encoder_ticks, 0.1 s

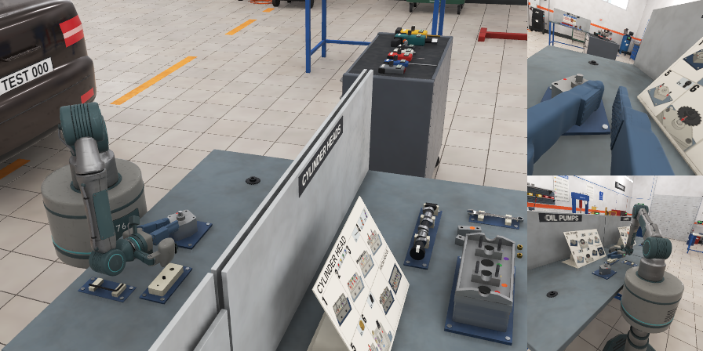R joints 27 58 108 55 94 13, 444 19 106, -13 99 -7, 99 13 -1, 16. Torso joints 207. Base. Camera 1766 -833 1076, -65 60 -46, 70 72 -4
2353,2704,3272,2679,3120,2192,16,207,0,0,2048

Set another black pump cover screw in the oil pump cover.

2374,2749,3151,2666,3172,2267,15,207,0,0,2048
